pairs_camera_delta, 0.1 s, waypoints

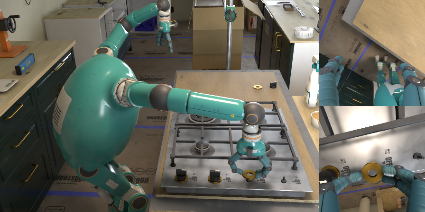R 301 232 1235, 6 89 45, 96 8 -27, 39, tips 0 -28 130, 12 28 130, -12 28 130. L 33 -330 2049, 5 89 46, 42 40 -82, 126, tips 0 75 145, 12 -74 147, -12 -74 147. Base. Camera 868, -5 -89 -45

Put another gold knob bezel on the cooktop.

R: position x=+3 y=+22 z=+18 rotation rx=-0.3 ry=-0.2 rz=+0.4 grip=-14 thumb thumb_x=+0 thumb_y=+8 thumb_z=-3 index index_x=+0 index_y=-6 index_z=-2 middle middle_x=+0 middle_y=-6 middle_z=-2 | L: position x=+0 y=+1 z=+0 rotation rx=-0.3 ry=+0.1 rz=-0.1 | base forward=+0 left=+0 turn_left=+0.0
